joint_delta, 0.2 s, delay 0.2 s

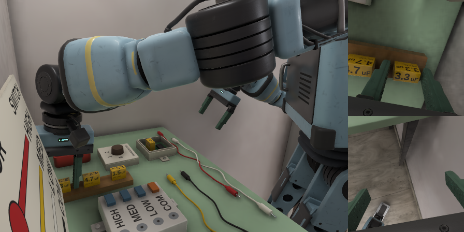R joints 1 14 -31 133 0 -94 -6, 311 -127 57, 45 12 -89, 60 -78 19, 110. L joints 74 32 -81 49 -109 72 -29, 585 356 33, 8 7 -99, 74 66 11, 46. Torso joints 519. Base. Camera 284 711 323, 19 -93 -31, -98 -21 5

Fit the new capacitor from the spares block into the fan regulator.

R500500500499500500500500 L500499500498500500499455 B500500500
